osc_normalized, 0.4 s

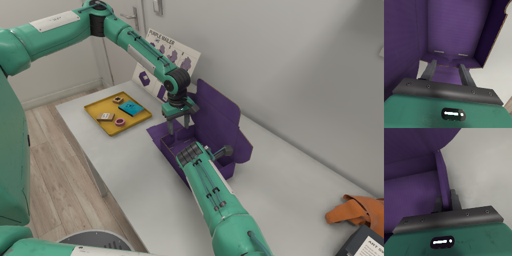R 596 -98 20, 47 6 -88, 9 -100 -2, 16. L 576 147 80, 2 0 -100, -100 -5 -2, 58. Base. Camera 294 -460 660, 37 66 -65, 88 -47 2

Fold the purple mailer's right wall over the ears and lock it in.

[0.001, 0.008, -0.022, -0.001, 0.006, 0.002, 0.71, 0.000, 0.000, 0.000, 0.000, 0.000, 0.000, -0.07, 0.000, 0.000, 0.000]
